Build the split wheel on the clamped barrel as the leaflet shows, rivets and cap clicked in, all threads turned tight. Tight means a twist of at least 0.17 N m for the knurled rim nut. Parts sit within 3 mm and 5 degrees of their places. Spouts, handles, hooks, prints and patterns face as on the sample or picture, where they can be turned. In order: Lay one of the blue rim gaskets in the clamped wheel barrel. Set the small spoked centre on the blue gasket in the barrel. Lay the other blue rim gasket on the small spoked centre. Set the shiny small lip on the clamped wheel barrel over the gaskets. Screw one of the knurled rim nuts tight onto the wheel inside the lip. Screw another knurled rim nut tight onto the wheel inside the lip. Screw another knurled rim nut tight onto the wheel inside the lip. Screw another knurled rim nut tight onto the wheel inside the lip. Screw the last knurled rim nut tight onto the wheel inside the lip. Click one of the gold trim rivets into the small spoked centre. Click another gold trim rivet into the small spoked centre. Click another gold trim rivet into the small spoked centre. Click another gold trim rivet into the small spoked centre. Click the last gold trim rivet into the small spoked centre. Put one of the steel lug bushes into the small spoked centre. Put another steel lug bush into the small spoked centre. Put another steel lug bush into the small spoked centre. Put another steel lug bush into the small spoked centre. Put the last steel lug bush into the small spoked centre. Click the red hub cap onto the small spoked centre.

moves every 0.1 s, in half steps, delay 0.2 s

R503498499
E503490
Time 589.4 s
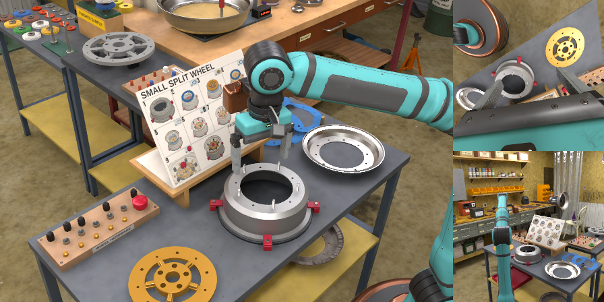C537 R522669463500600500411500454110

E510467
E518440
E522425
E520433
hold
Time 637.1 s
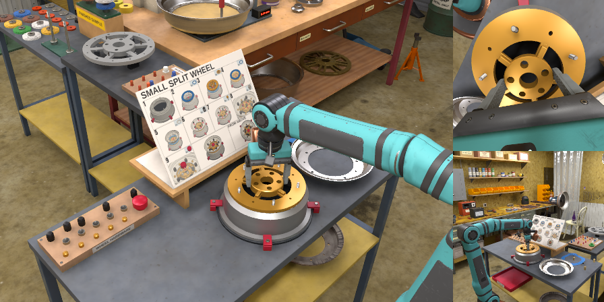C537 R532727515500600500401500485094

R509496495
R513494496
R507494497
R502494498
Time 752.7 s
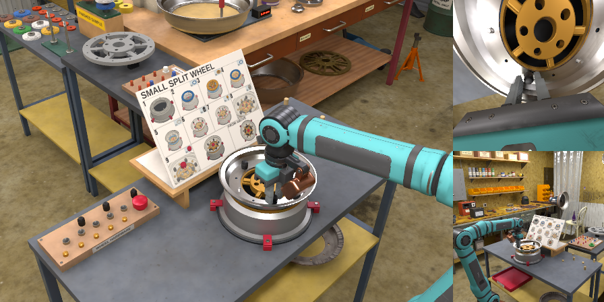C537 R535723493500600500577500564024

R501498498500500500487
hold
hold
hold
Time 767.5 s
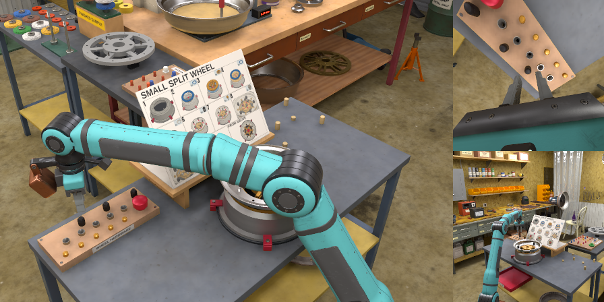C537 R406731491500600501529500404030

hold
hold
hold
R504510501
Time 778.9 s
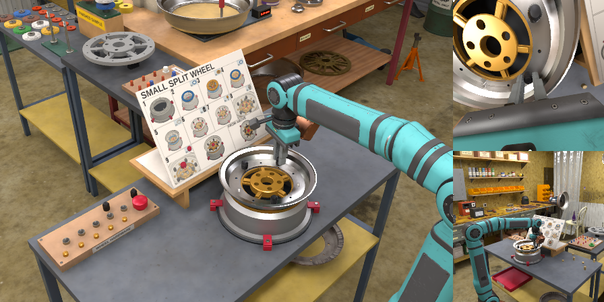C537 R542723534500600500465500594017

R502498498498644500500
R502498499500608500500
hold
R502498499
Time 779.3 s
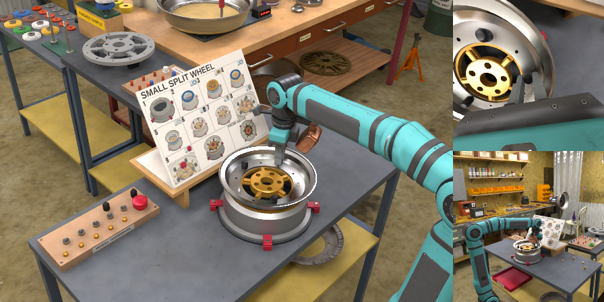C537 R542723534500600500554500584017

hold
hold
hold
R501498499500454500510
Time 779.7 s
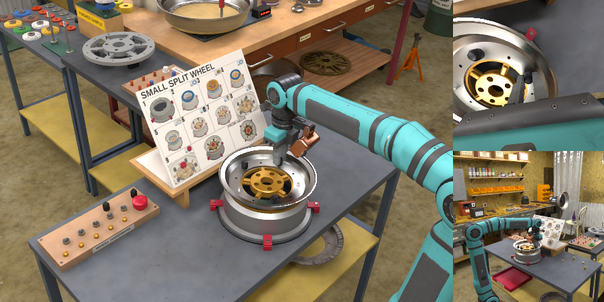C537 R542723534500600500568500574017

R501498499500408500507
R502498499500368500500
R501498497500356500500
R501498497500352500500
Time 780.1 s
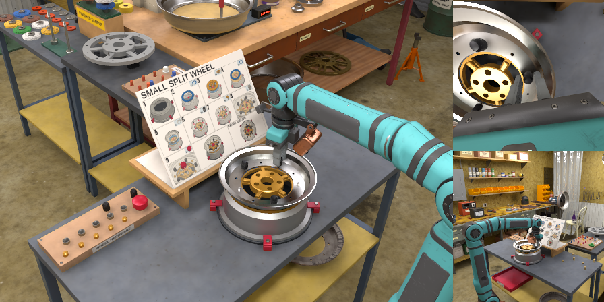C537 R542723534500600500535500593024

R502498498500350500500
R502498498500350500500
R501498498500350500500
R501498498500350500500
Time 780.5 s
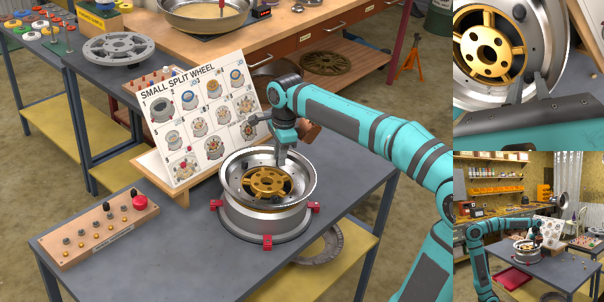C537 R542723534500600500455500589024

R501498498502350501500
R502498499501350502500
R502498499501350502500
R501498498500350500500
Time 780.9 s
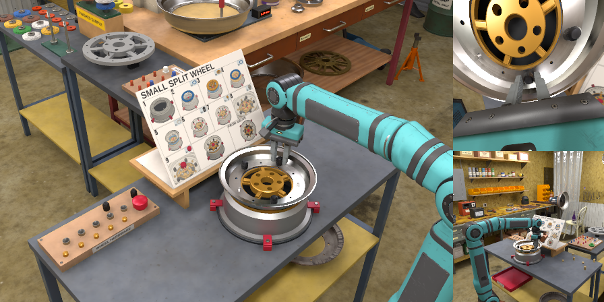C537 R542723534500600500404500526024

R502498498500350500500
R500498498500350500500
R501498498500350500500
R501498498499350502500
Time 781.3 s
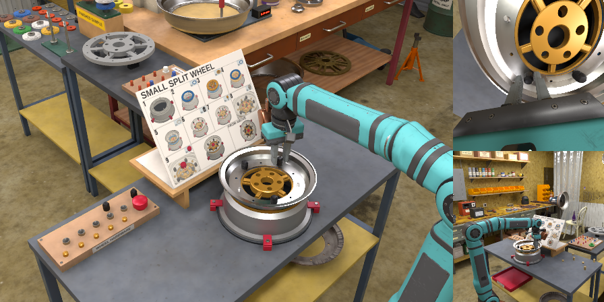C537 R542723534500600500416500446024

R501498499499350501500
R502498499500352500500
R502498499500352500500
R502498498500350500500
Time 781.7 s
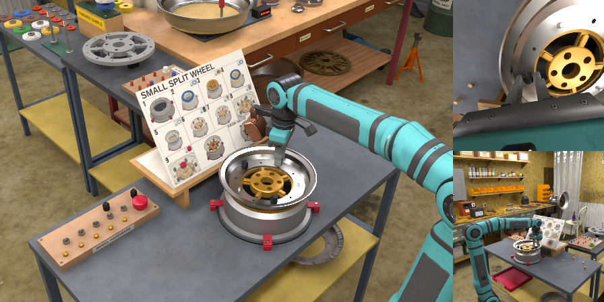C537 R542723534500600500484500401024

R502498498500350500500
R500498498500350500500
R500496500500350500500
R500496500500350500500
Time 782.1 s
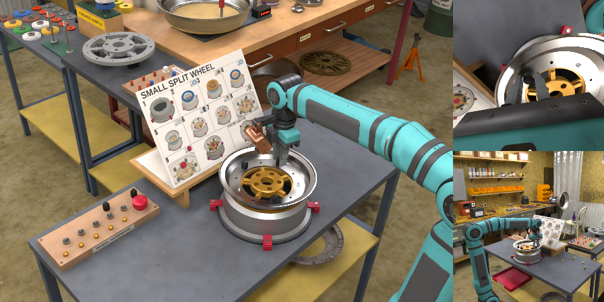C537 R542723534500600500554500416024

R502498499500350500500
R501498497500350500500
R501498498500358500500
R500498498500396500500
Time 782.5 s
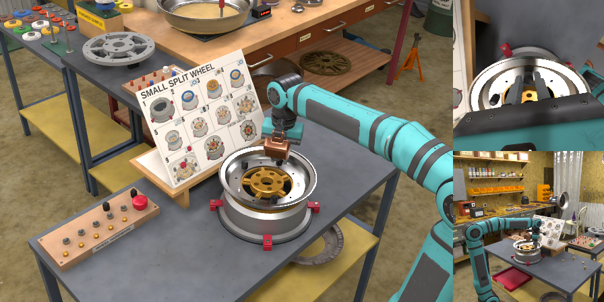C537 R542723534500600500600500494024

hold
hold
hold
hold
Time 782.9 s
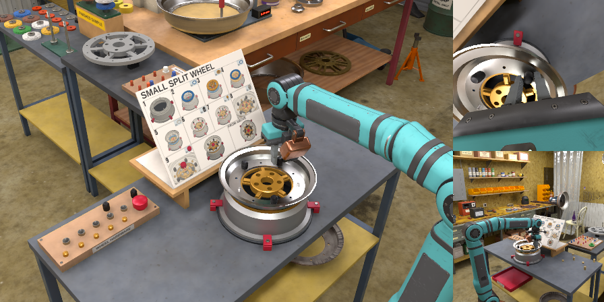C537 R542723534500600500593500538024

R503498499500500500486
hold
hold
hold
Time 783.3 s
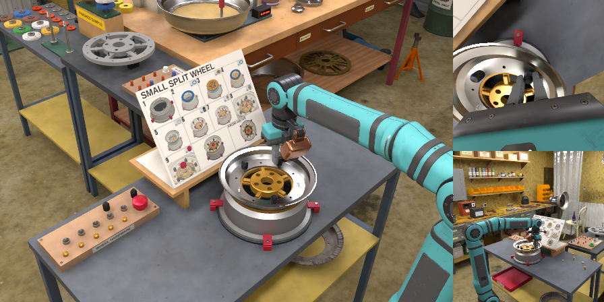C537 R542723534500600500592500538018

R501498498500508500500
R501498498500546500500
R501498498500592500500
R501498498500628500500
R502498498500644500500
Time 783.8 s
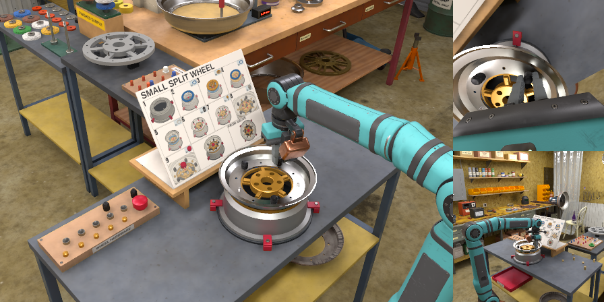C537 R542723534500600500596500528018

R502498498500648500500
R502498500500650500500
R502498499500650500500
R502498499500650500500
